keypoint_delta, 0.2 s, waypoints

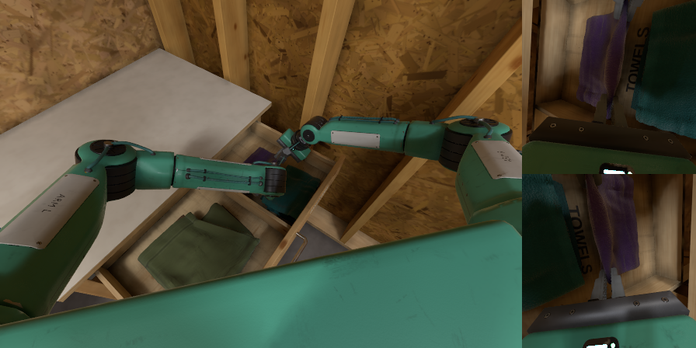R 69 709 551, -47 86 17, -71 -49 51, 9. L -19 706 427, -24 85 47, 70 49 -52, 9. Base. Head -11 56. Camera 766, 0 83 55, 100 0 0

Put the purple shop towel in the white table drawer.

R505507496502501499508507495 L504508496502501499508507494 B500500500 E500500
